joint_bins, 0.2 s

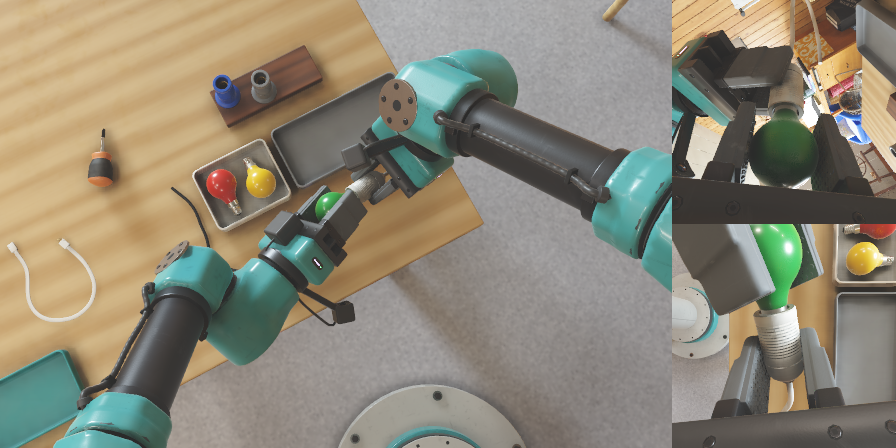R joints -16 44 85 19 56 -102, 644 -27 175, -13 56 -82, 96 28 4, 27. L joints -1 40 106 102 47 -101, 629 28 191, 49 -85 -19, 46 44 -77, 44. Camera 490 86 964, 15 -6 -99, -36 -93 0

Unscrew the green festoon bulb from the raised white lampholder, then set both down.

128 128 128 128 128 128 1 124 123 130 128 108 201 102
